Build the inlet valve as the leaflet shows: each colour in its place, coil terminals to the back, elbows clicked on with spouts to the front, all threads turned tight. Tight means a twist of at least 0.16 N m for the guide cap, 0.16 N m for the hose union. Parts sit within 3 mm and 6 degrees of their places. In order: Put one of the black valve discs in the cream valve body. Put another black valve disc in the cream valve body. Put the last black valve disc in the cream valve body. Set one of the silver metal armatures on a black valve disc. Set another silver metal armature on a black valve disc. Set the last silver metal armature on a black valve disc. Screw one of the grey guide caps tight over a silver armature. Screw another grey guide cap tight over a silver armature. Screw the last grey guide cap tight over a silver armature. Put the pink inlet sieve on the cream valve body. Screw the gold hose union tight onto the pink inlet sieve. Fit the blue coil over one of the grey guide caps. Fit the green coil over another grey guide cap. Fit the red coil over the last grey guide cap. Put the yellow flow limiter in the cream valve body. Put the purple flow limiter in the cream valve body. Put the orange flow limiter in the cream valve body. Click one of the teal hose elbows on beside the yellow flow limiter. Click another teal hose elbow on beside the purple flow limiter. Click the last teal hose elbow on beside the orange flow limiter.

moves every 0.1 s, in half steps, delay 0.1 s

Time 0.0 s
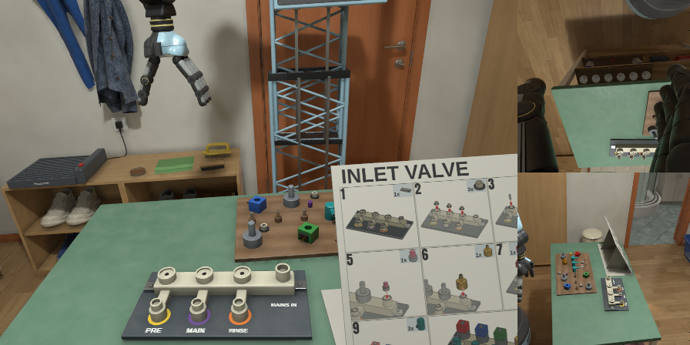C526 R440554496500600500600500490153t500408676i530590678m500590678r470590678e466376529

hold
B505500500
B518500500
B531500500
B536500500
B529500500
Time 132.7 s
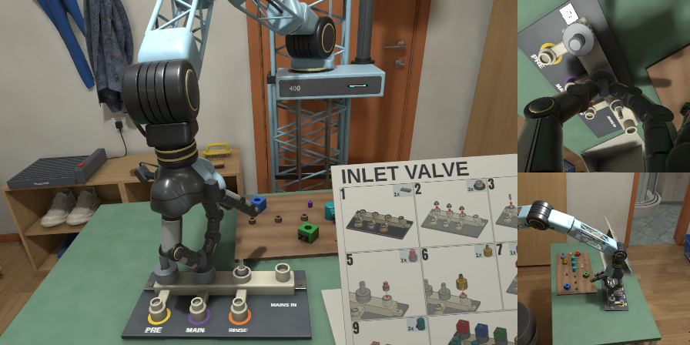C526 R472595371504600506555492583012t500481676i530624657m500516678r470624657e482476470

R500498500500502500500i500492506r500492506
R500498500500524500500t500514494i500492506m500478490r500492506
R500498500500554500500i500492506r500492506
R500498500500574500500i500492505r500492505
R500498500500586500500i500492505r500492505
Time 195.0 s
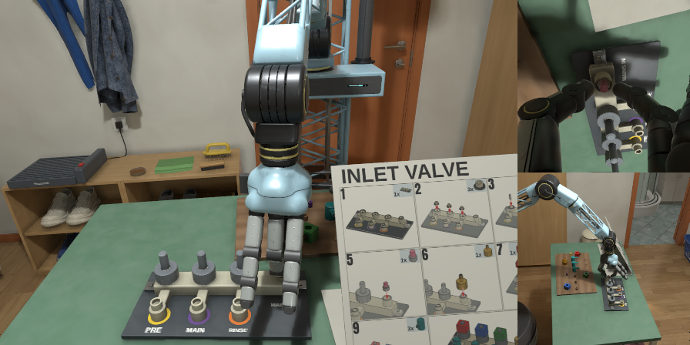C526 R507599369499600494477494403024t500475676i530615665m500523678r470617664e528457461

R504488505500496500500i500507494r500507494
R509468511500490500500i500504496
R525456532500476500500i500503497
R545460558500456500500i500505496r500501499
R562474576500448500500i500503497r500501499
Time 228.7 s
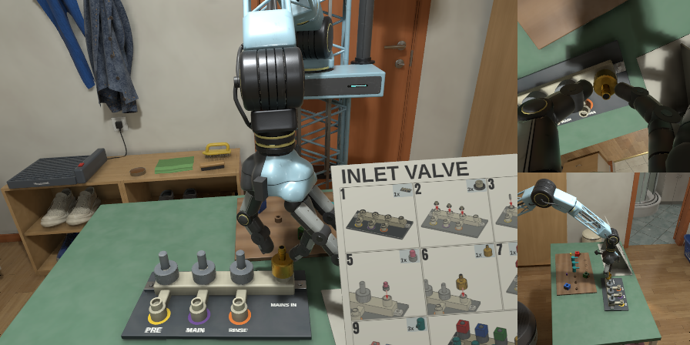C526 R507594370502600500593498462029t500473676i530624658m500525678r470624657e509459466

R499500496499410493500i500503497
R499500496501410494500i500503497
R501500494501410494500i500505496
R502502499500408497500i500503497
R500500500499408498500
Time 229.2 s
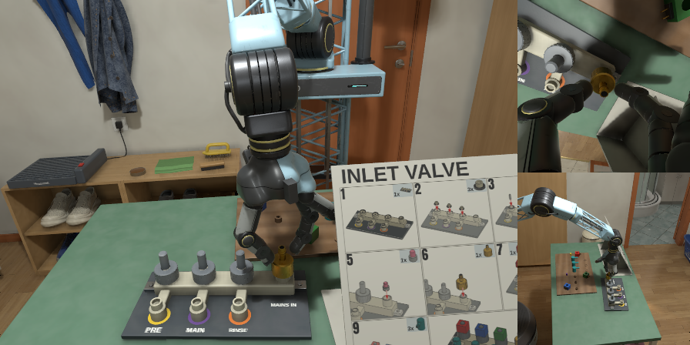C526 R507594369506600504589493545029t500473676i530621661m500525678r470624657e497466467

R502500499500416500500i500504496
R502500499500430500500i500503497
R500500500500460500500
hold
Ri500503497
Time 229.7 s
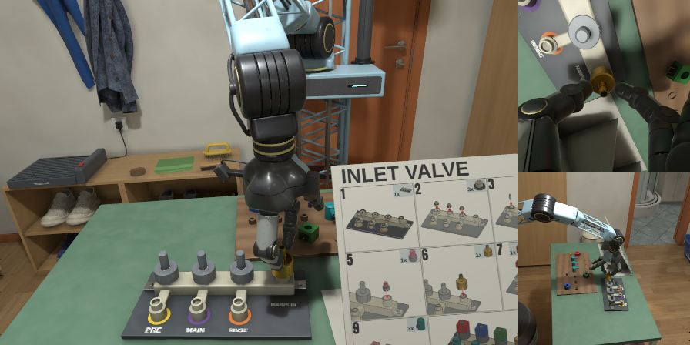C526 R507594369504600507541492591029t500473676i530620661m500525678r470624657e493471466

hold
R500500500500500500500t500502500i500505495m500498500
R502500499t500505500m500494500
Rt500505500
Rt500505500m500494500
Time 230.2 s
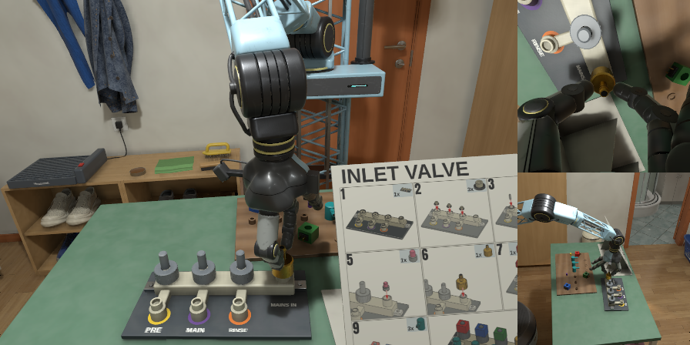C526 R508594369503600507540492591023t500475676i530619662m500522678r470624657e493471466

Rt500505500m500494500
Rt500505500m500494500
Rt500505500m500494500
Rt500505500m500499500
Rt500502500
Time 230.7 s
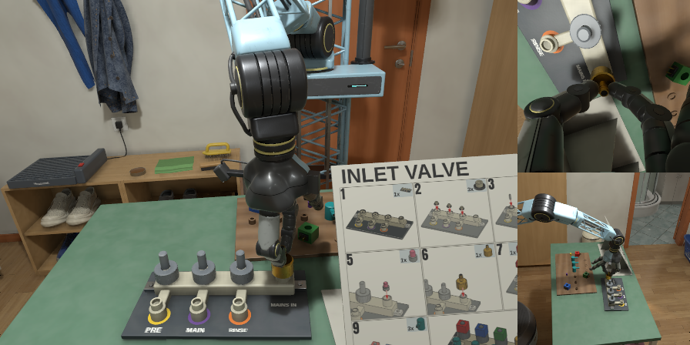C526 R508594369503600507540492591010t500482676i530619662m500515679r470624657e493471466

Rt500504498i500505496m500491496r500498501
Rt500509496i500501499m500482492r500493506
Rt500513494i500497503m500477489r500493506
R500500500500504500500i500493506m500478490r500492506
R500500500500530500500i500493505r500492506
R500500500500558500500i500493505r500492506
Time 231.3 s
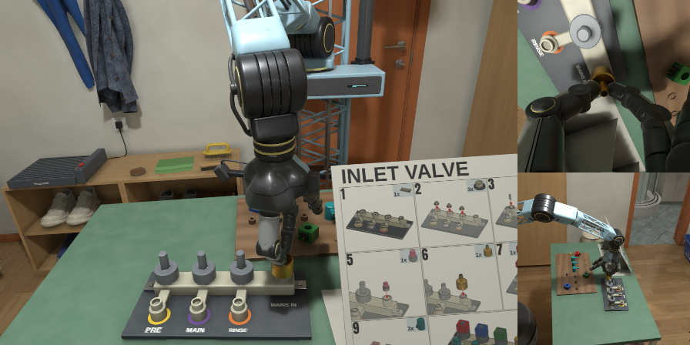C526 R508594369503600507541492591007t500483675i530616664m500514678r470617663e493471466

R498500501500578500500i500496503r500492505
R498500501500590500500r500492505e512482503
R500500503502594499500i500501499r500492505
R500500503502594499500m500479491r500492505
R501500502502594499500r500492504
